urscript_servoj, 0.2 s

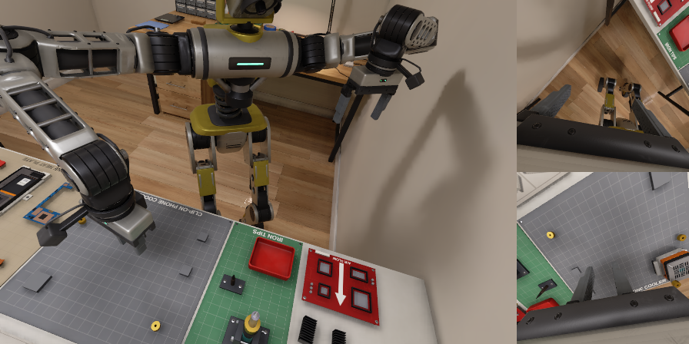R joints 112 60 -119 97 -80 80 81, 451 -330 105, -1 0 -100, -73 -68 1, 32. L joints 130 62 -101 124 -61 100 -117, 318 231 261, 0 0 -100, -1 -100 0, 110. Torso joints 381. Base. Camera 741 -228 571, -64 31 -70, 32 94 13
servoj([1.9542, 1.0455, -2.0749, 1.6959, -1.3965, 1.3903, 1.4061]) # right
rq_move(181) # right
servoj([2.2626, 1.0747, -1.7553, 2.1601, -1.0617, 1.7426, -2.0496]) # left
rq_move(0) # left
set_torso([0.381])
set_base([0.000, 0.000, 0.0000])

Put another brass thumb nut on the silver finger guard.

servoj([1.8700, 0.8884, -2.0223, 1.4532, -1.3527, 1.3818, 1.0253]) # right
